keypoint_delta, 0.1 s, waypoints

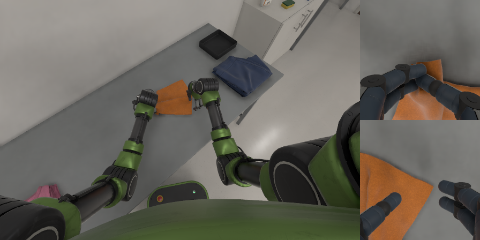R 74 804 502, -3 100 -2, 51 0 -86, 47, tips 0 -33 145, 12 32 147, -12 32 146. L -157 830 481, -1 100 7, -22 -7 97, 0, tips 0 3 140, 12 -1 142, -12 -7 145. Base. Camera 883, 0 90 44, 100 0 0

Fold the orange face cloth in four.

R486513505497499502502499494t500500500 Lt500485491i500511494m500517491 B500500500
